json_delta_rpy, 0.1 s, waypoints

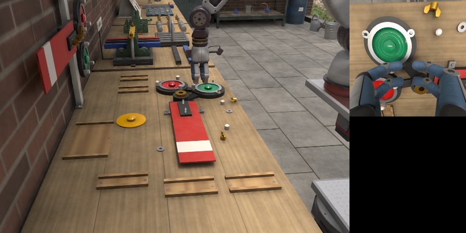R 824 -132 66, -1 1 -100, 0 100 1, 18, tips 18 -17 131, 18 16 131, -18 17 131, -18 -17 131. Base. Camera 1018 1017 522, -7 -88 -47, -100 9 -1

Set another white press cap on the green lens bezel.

{"arm": {"position": {"x": -42.1, "y": 56.1, "z": -7.0}, "rotation": {"roll": 0.0, "pitch": 0.1, "yaw": -0.1}, "grip": 0.20, "thumb": {"thumb_x": 0.0, "thumb_y": -2.6, "thumb_z": -0.2}, "index": {"index_x": 0.0, "index_y": 3.5, "index_z": -0.2}, "middle": {"middle_x": 0.0, "middle_y": 3.4, "middle_z": -0.1}, "ring": {"ring_x": 0.0, "ring_y": -3.0, "ring_z": -0.2}}, "base": {"forward": -0.3, "left": 0.0, "turn_left": 0.1}}
